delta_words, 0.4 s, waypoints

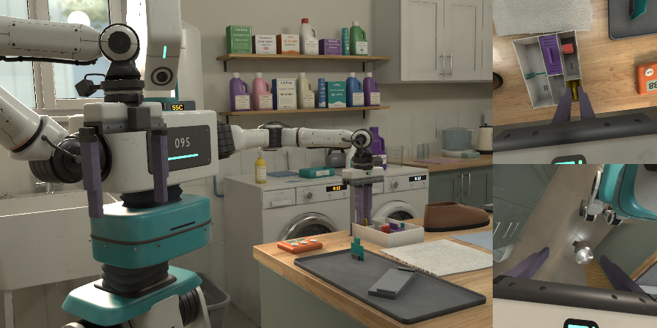R -199 147 790, 0 100 0, 59 0 81, 128. L 359 361 1490, 0 100 0, -90 0 -43, 17. Base. Camera 1279, 0 11 99, 100 4 0

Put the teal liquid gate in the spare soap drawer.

R right 0 L left 7 up 53 near 22 tipaway 0 B500500500
